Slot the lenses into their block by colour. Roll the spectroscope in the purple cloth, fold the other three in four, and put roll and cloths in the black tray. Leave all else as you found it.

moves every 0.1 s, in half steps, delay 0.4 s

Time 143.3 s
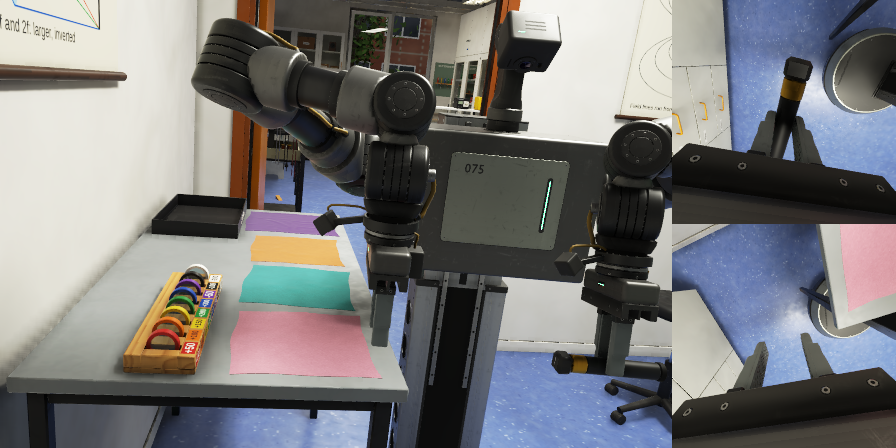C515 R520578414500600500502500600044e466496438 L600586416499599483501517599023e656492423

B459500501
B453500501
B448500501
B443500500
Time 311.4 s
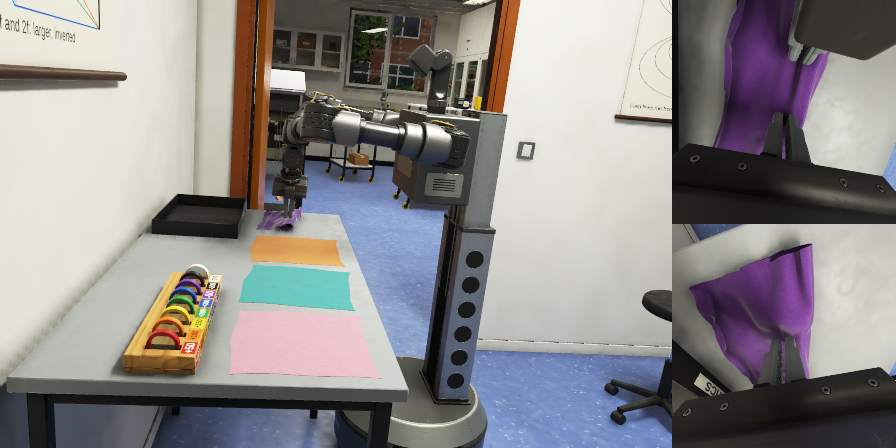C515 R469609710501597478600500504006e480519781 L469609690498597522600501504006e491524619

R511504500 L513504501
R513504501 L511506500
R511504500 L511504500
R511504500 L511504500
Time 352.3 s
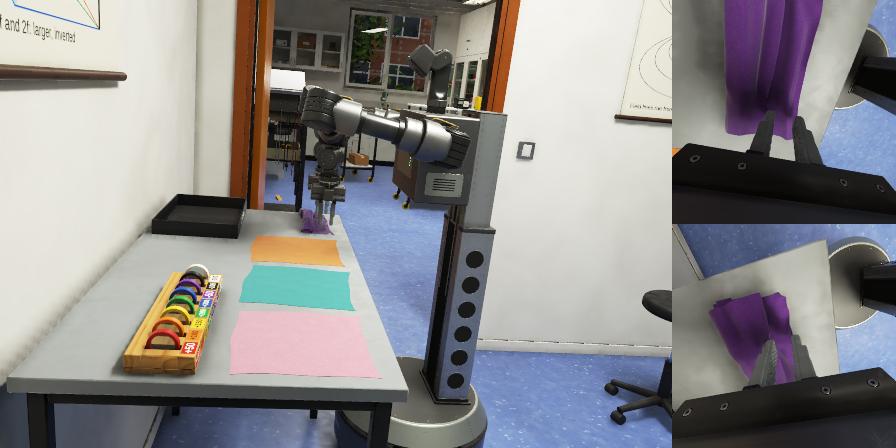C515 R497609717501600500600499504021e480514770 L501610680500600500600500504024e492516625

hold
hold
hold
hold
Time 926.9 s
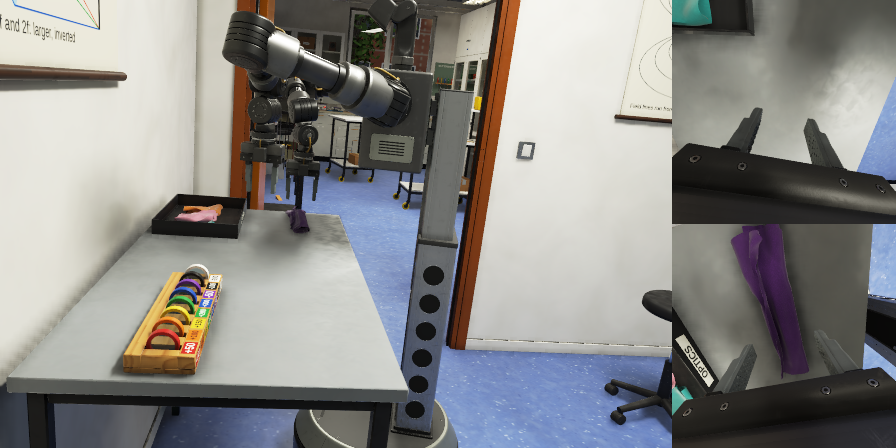C515 R478594697500600499600500509077e460499749 L455573610500600500599500489056e451480555

R503534499
R501538498
R500540500
R502540501500498500497
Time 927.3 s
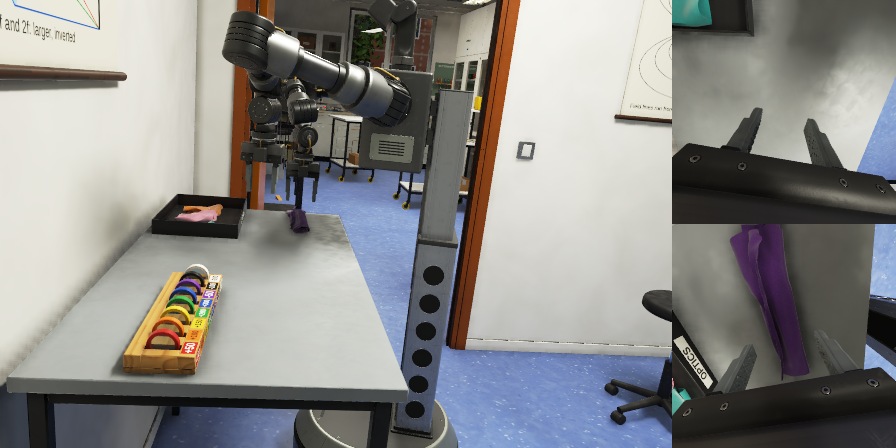C515 R478596697500600500600500509077e460500749 L455573611500600500599500489056e451480555

R502540501 L500500500
R502538501
R500534500e502526496
R500530500e502522496
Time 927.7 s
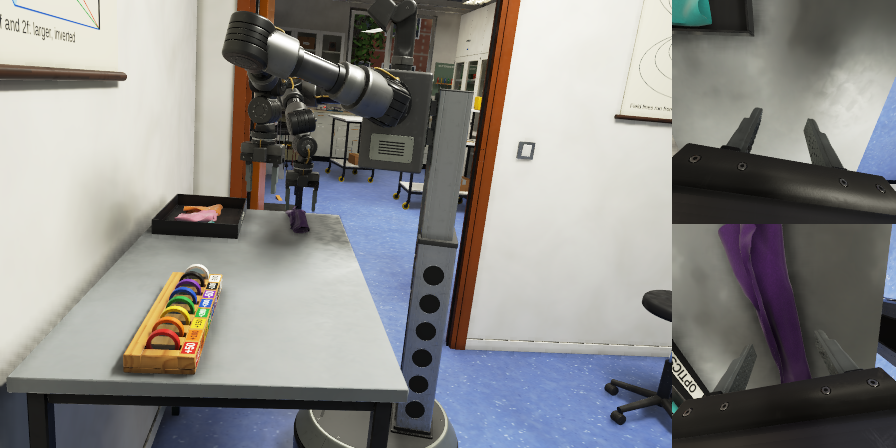C515 R478605697500600500600500509077e460507748 L455573611500600500599500489056e451480555

R500518500e501512498
hold
hold
hold
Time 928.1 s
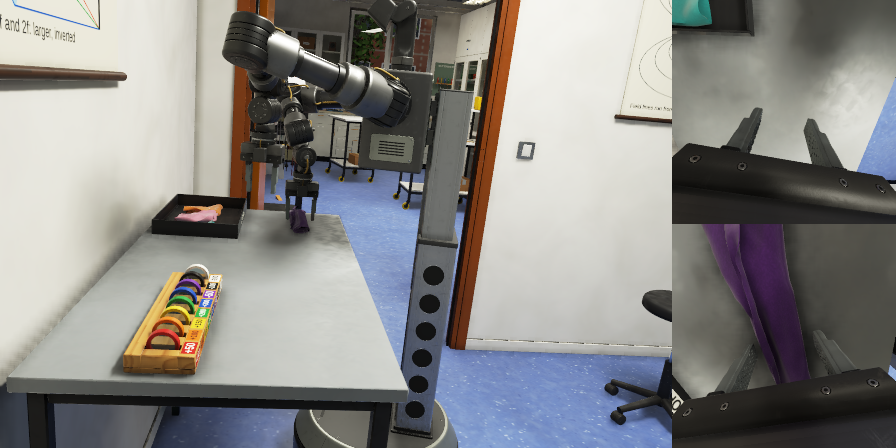C515 R478612697500600500599500510074e460514747 L455573610500600500599500489056e451480555

hold
R500500500500500500496
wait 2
R500500500500500500496
hold
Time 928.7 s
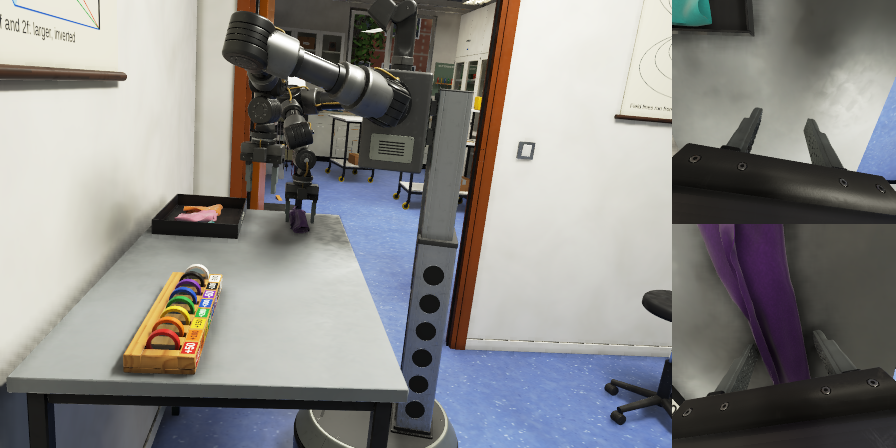C515 R479614697500600500599500510074e460516747 L455573610500600500599500489056e451480555

R500500500500500500496
hold
R502498501500500500496
hold
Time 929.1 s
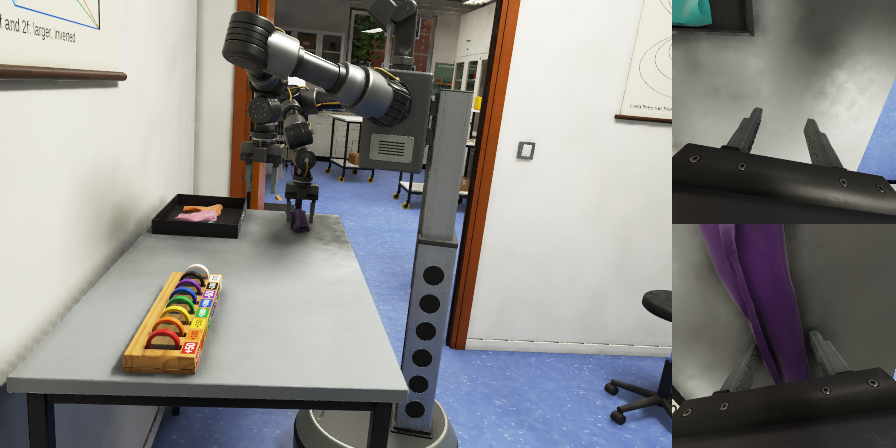C515 R478614697500600500599500510066e460516747 L455573610500600500599500489056e451480555

R500500500500500500496
hold
R500500500500500500496
hold
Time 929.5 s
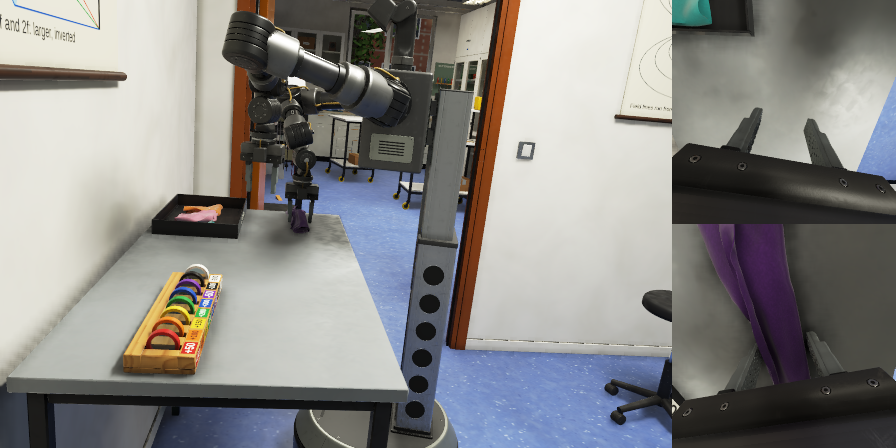C515 R479614697500600500599500510058e460516747 L455573610500600500599500489056e451480555

R500500500500500500496
hold
R500500500500500500496
hold
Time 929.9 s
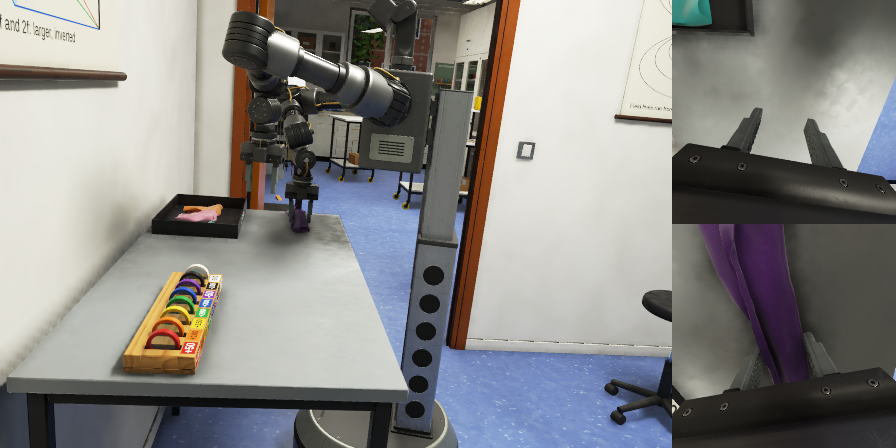C515 R479614697500600500599500510050e460516747 L455573610500600500599500489056e451480555

R502500501500500500496
hold
R500500500500500500496
hold
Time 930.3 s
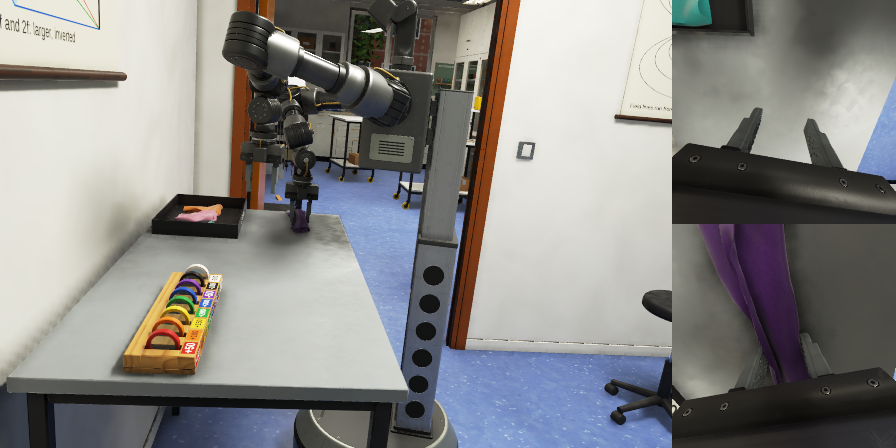C515 R478614697500600500599500510042e460516747 L455573610500600500599500489056e451480555

R500500500500500500496
hold
R500500500500500500496
hold
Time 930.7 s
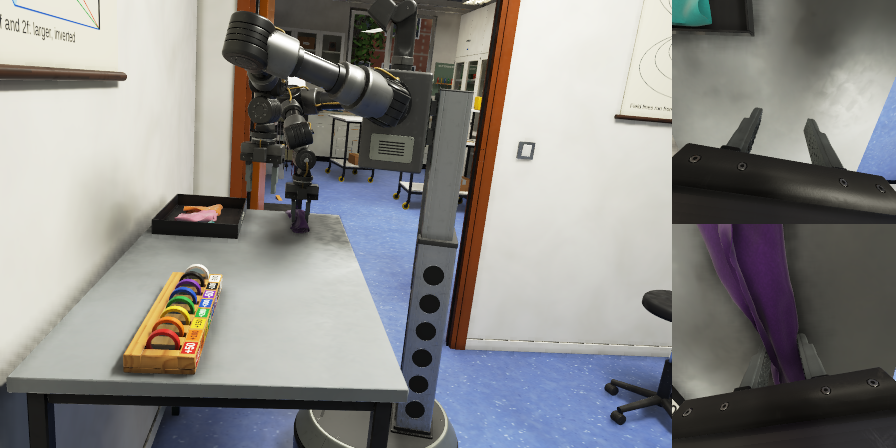C515 R479614697500600500599500510034e460516747 L455573610500600500599500489056e451480555

R500500500500500500496
hold
R500500500500500500496
hold
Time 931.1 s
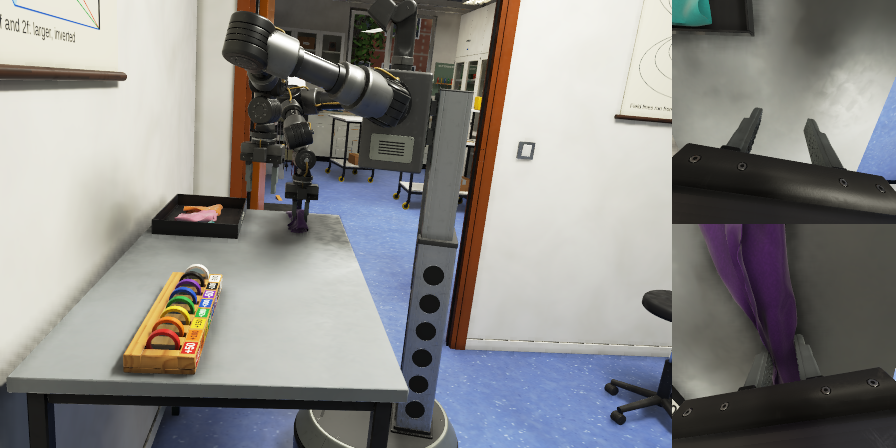C515 R478614697500600500599500510027e460516747 L455573610500600500599500489056e451480555

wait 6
R500488500
R500476500
R498464499
R494456498
R488454497499500502500
R484454497
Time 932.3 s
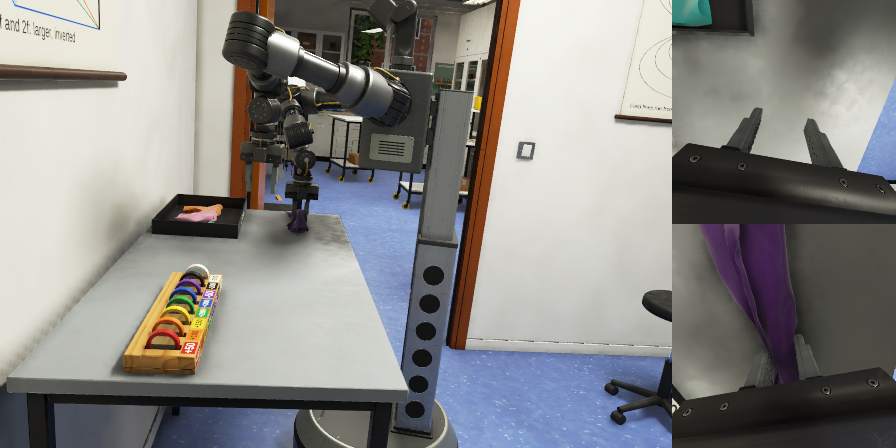C515 R478613697500600500599500510026e460515747 L455573611500600500599500489056e451480555

R480456496499500502500
R476458494
R475458492501500503500
R473460493500500504500
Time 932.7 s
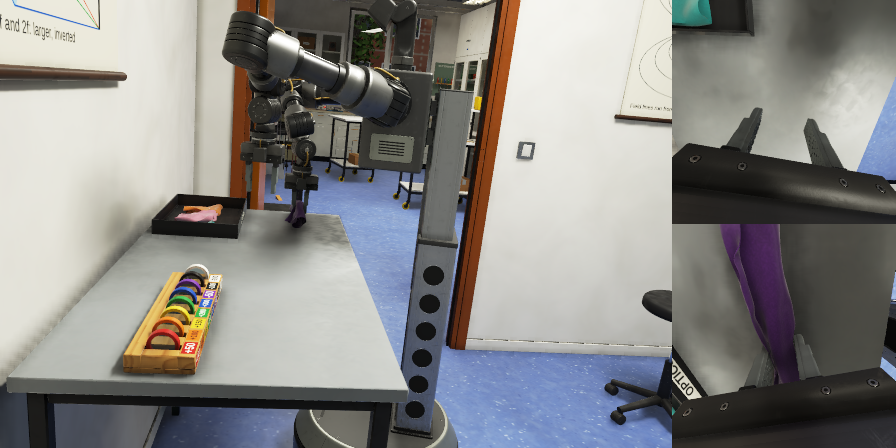C515 R477605697499600500599501510026e460508748 L455573610500600500599500489056e451480555

R469466491500500504500
R465474491500500504500
R459482489499500506500
R453486489499500508500e501482492
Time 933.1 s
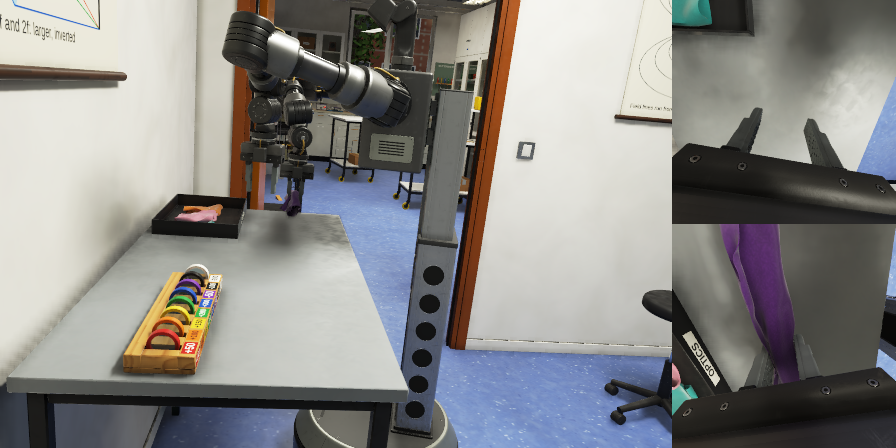C515 R472595696498600500599502510026e460499748 L455573611500600500599500489056e451480555

R453490489499500508500
R453490489499500508500
R453490489499500508500
R453488489499500508500
